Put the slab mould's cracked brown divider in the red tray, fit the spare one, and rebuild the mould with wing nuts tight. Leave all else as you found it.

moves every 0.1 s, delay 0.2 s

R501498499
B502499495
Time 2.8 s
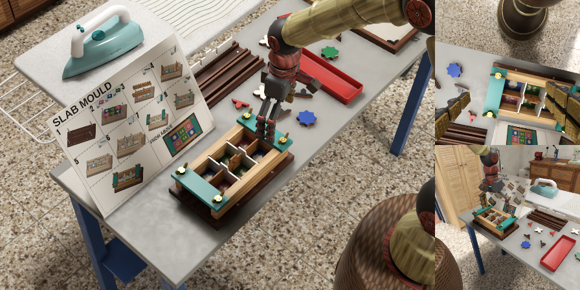C551 R538792506501600500454500411132e587652447

B507496481
B514492462
B520489447
B523486439
B524486438
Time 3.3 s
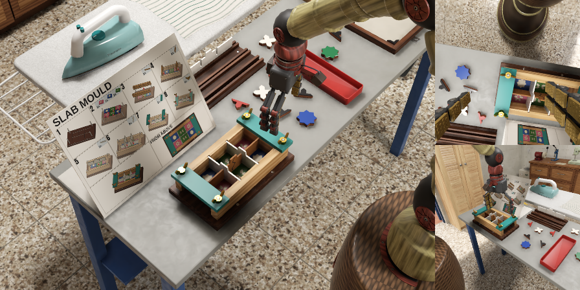C551 R542792514501600501448501415132e587652452

B521487443
B517491455
B510494473
R500498497
hold
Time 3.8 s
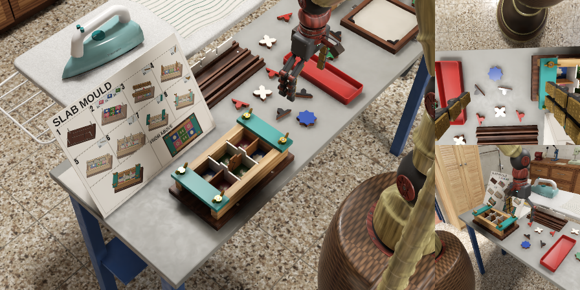C551 R558792539500600499432500427132e590652468

hold
hold
hold
hold
hold
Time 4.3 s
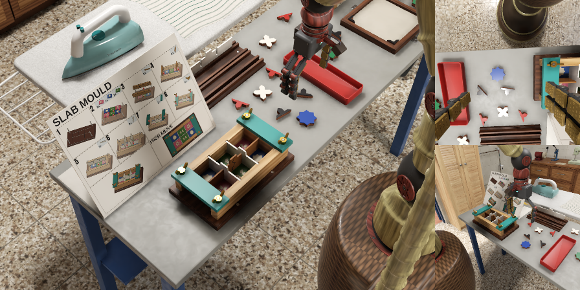C551 R558792540501600500432500427132e590652470

hold
R498498496500499500460
R494499493500498501460
R490499489500496501460
R488498486501495500500
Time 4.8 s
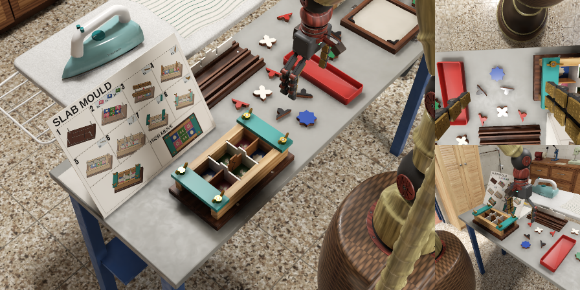C551 R558792539501600500432500426132e590652470

R486497483501494500500
R483498480500493501460
R481498479499493501460
R479498478499492500460
R479498478500493500460
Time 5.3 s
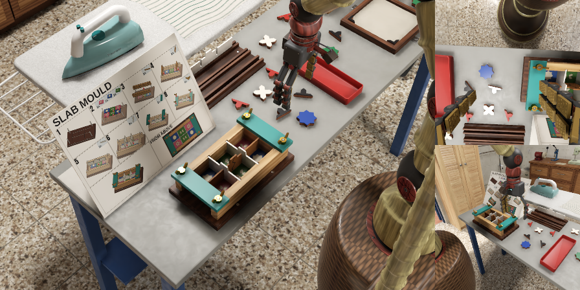C551 R550792531500600501440500420111e589651465

R479498477500494500460
R481498479500495501460
R484498481499495501460
R487498485499495501460
R490498488499496501460
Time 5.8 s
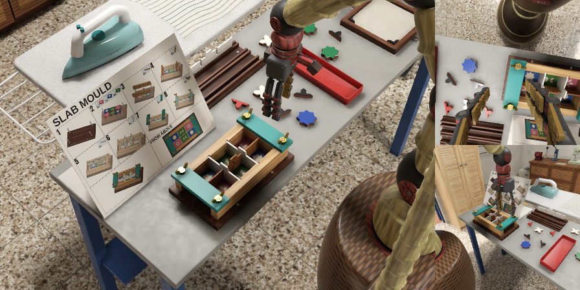C551 R539792520500600501450501413065e586650461

R493498492500495501460
R496498494500495500460
R499499497500497500466
R500499499
hold
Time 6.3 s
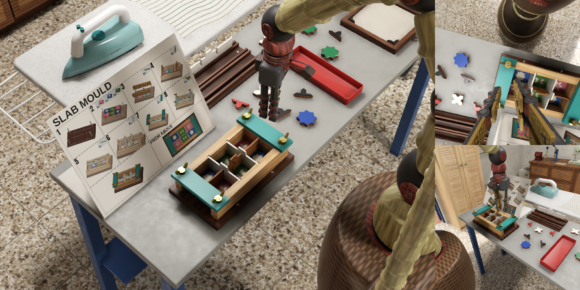C551 R534791515500600501458501409016e585650458

hold
hold
hold
R502498500
R503497500
